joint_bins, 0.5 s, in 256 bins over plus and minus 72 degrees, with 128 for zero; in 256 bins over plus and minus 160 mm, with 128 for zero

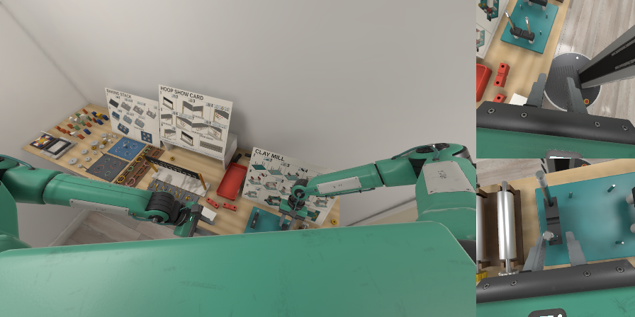R joints 65 49 -125 106 -89 48 -106, 289 -238 53, -46 22 -86, 42 91 1, 32. L joints 74 51 -126 134 -121 28 -21, 263 95 202, -18 -60 -78, -95 30 -1, 30. Torso joints 909. Base. Camera 128 -5 839, 58 -4 -82, -6 -100 0

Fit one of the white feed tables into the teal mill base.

144 139 129 148 129 139 139 75 128 128 128 128 128 128 128 69 128 128 128 128
